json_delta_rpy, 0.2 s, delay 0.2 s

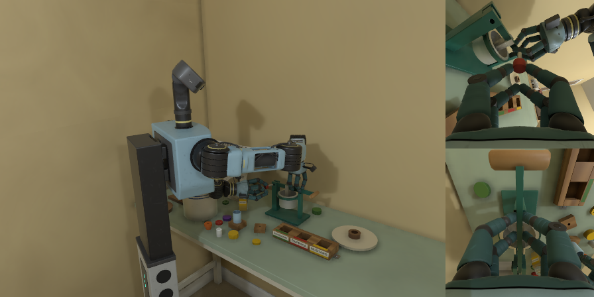R 560 -34 159, 0 -1 -100, -93 -36 0, 3, tips 18 -9 130, 19 9 130, -19 9 131, -19 -9 131. L 407 0 176, 94 -31 -13, -2 -42 91, 16, tips 19 15 131, 19 -17 131, -19 -6 127, -19 6 127. Base. Camera -322 -1136 778, 41 87 -29, 90 -44 -5

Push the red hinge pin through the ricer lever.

{"right": {"position": {"x": 0.0, "y": -0.4, "z": 0.0}, "grip": 0.00}, "left": {"position": {"x": 17.0, "y": 9.6, "z": -6.0}, "rotation": {"roll": 4.8, "pitch": 0.9, "yaw": 4.9}, "grip": 0.01}}
